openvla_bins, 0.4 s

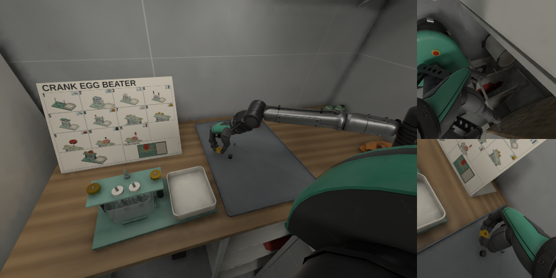R 39 36 640, -3 77 64, -73 -46 51, 14, tips 15 30 124, 24 57 125, 6 60 125, -10 40 63, -21 39 57. L -355 503 400, 56 -64 52, -1 -64 -77, 96, tips 15 12 123, 21 -106 124, 4 -106 125, -13 -107 122, -28 -104 102. Base. Head -34 36. Camera 1352, 4 -77 -64

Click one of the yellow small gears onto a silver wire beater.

78 132 76 129 110 113 1 128 128 128 128 126 127 128 127 127 128 128 124 128 128 126 128 128 128 128 128 128 255 128 128 128 128 128 128 128 128 128 128 128 128 128 128 128 128 128 128 128 128
